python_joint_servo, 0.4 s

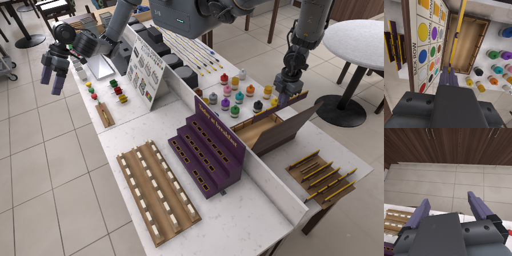R joints 30 20 -37 117 57 -101 -16, 571 -180 406, 65 0 -76, 0 -100 0, 94. L joints -29 125 -100 141 38 -9 58, -44 477 277, 1 0 -100, -30 -96 0, 3. Torso joints 674. Base. Camera 690 740 922, -45 -51 -73, -69 72 -6
right.servo_j([0.523, 0.349, -0.649, 2.034, 0.997, -1.761, -0.278])
right.gripper.move(0.094)
left.servo_j([-0.507, 2.185, -1.749, 2.466, 0.663, -0.162, 1.013])
left.gripper.move(0.003)
torso.move(0.674)
base.move(0.000, 0.000, 0.000)

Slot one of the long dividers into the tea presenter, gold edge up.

right.servo_j([0.520, 0.348, -0.649, 2.034, 0.998, -1.759, -0.279])
left.servo_j([-0.462, 1.853, -1.635, 2.418, 0.592, -0.470, 0.943])
left.gripper.move(0.000)
